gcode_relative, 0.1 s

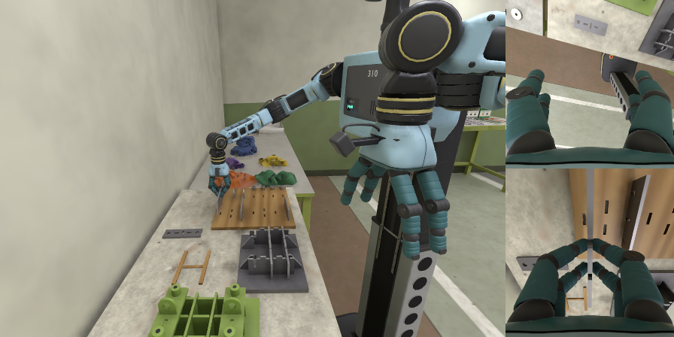R 514 -341 123, 1 -1 -100, -97 24 -1, 0, tips 19 -7 130, 19 8 131, -19 8 131, -19 -8 131. L 343 380 392, 0 0 -100, 0 -100 0, 112, tips 19 66 131, 19 -66 131, -19 -66 131, -19 66 131. Base. Camera 587 637 583, -20 -92 -35, -97 23 -3

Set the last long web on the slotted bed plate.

T1 G91 G1 X-5.4 Y22.4 Z3.1
T2 G91 G1 X0.1 Y0.3 Z-0.1
